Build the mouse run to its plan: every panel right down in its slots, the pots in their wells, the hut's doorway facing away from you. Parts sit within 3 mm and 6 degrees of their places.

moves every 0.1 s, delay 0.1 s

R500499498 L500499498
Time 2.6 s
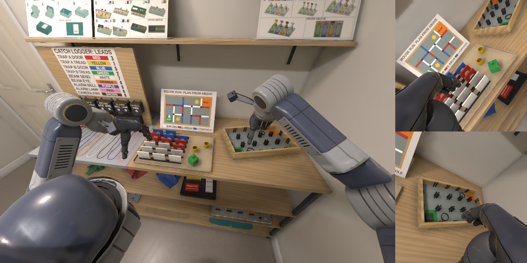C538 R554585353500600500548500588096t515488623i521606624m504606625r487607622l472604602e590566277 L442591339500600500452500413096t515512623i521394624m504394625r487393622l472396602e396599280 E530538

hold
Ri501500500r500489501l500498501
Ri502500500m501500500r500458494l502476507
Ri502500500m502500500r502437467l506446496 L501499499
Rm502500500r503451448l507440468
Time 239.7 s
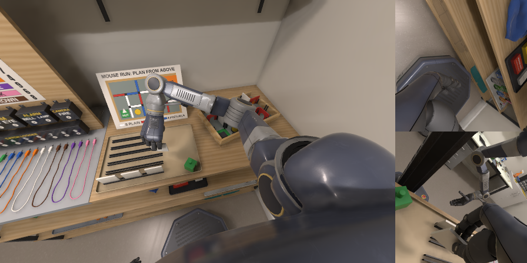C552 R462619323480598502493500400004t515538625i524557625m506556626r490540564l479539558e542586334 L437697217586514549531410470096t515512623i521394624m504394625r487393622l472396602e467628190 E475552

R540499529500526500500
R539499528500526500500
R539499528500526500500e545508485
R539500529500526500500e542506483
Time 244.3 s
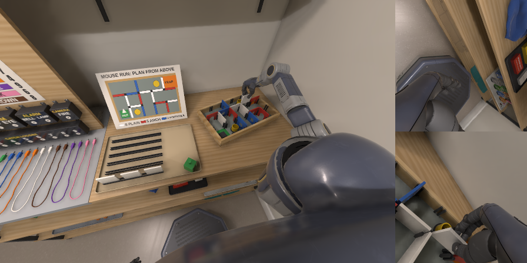C552 R572625411515598509447500585004t515538625i524557625m506556626r490540564l479539558e592589311 L437697217586514549531410471096t515512623i521394624m504394625r487393622l472396602e467628190 E475552

hold
hold
R499498498
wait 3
R500499499500500501500
R500499499499500501500
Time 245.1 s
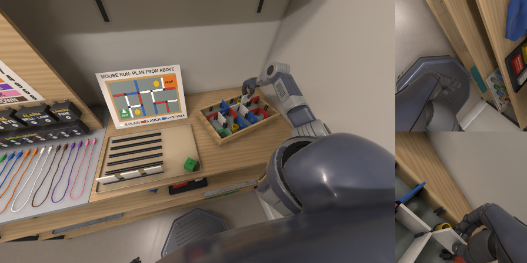C552 R572624411515598509447500585004t515538625i524557625m506556626r490540564l479539558e592589311 L437697217586514549531410471096t515512623i521394624m504394625r487393622l472396602e467628190 E475552

R500501499499500501500
R500502499499500501500
R500503498
R500502498500500501500
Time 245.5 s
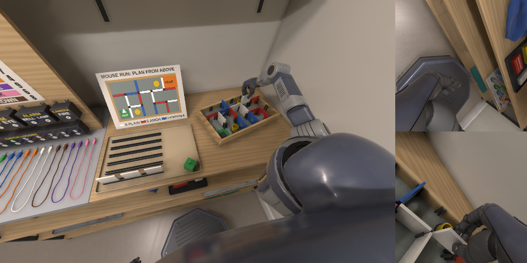C552 R572626411513599507447501585004t515538625i524557625m506556626r490540564l479539558e591589312 L437697217586514549531410471096t515512623i521394624m504394625r487393622l472396602e467628190 E475552

R501501499
R502500500501500499500e502497500
R500500499502500497500
R498500498502500496500
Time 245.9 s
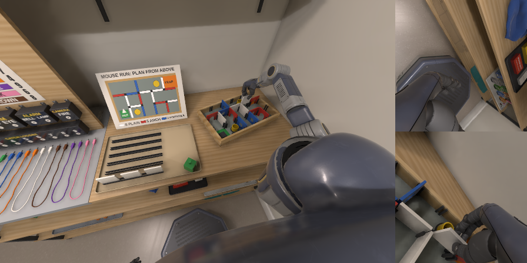C552 R572627412514599508447500585004t515538625i524557625m506556626r490540564l479539558e592589311 L437697217586514549531410471096t515512623i521394624m504394625r487393622l472396602e467628190 E475552

R497502498502500497500
R498504498501500497500
R498507498501500498500
R497508498502500498500
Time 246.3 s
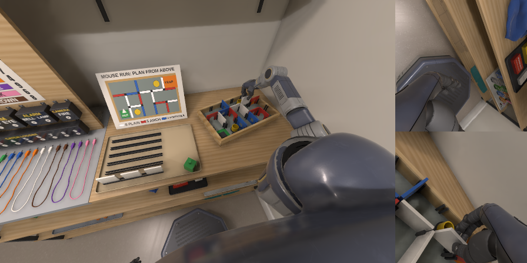C552 R572628411518598510447501585004t515538625i524557625m506556626r490540564l479539558e592591310 L437697217586514549531410471096t515512623i521394624m504394625r487393622l472396602e467628190 E475552

R498510497
R498510498501500499500
R499511498
R499509499
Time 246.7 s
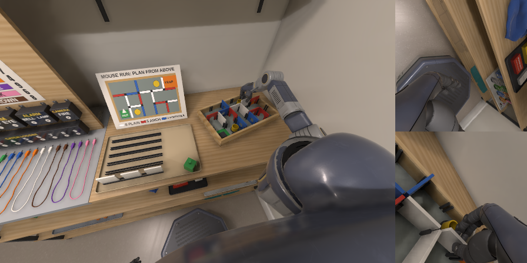C552 R571633411520597512447500585004t515538625i524557625m506556626r490540564l479539558e591594309 L437697217586514549531410470096t515512623i521394624m504394625r487393622l472396602e467628190 E475552

R500507499
R500504499
hold
hold
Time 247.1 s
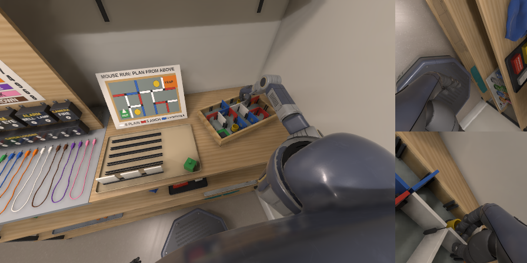C552 R571636411520597512447500585004t515537624i524557625m506556626r490540564l479539558e591595309 L437697217586514549531410470096t515512623i521394624m504394625r487393622l472396602e467628190 E475552

R500500499t500502499l500500499
Rt500501500m500499500
Rt500499500i500501500m500501500l500500501
Rt500498500i500503500m500503500l500500501
Rt500497500i500504500m500504500
Rt500495500i500505500m500505500
Ri500502500m500504500r500500501
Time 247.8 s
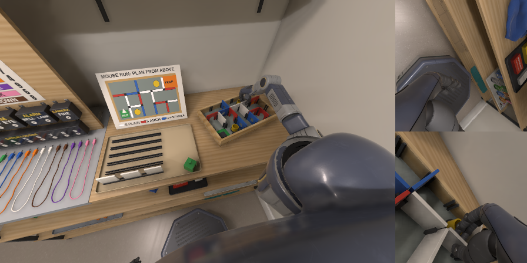C552 R571637411520597512447500585011t515534625i524561625m506560626r490540564l478539558e591595309 L437697217586514549531410471096t515512623i521394624m504394625r487393622l472396602e467628190 E475552

R499498498r500500502l500500501
R499497498i500500501
R500491498
R500482499
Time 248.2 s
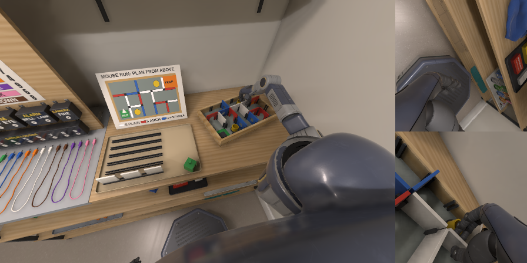C552 R571635411520597512447500585016t515532625i524562626m506562626r490540566l478539559e591594309 L437697217586514549531410471096t515512623i521394624m504394625r487393622l472396602e467628190 E475552

R499477498500499500500
R496477496500498500500e506489502
R487484489500494500500
R475494481501488500500
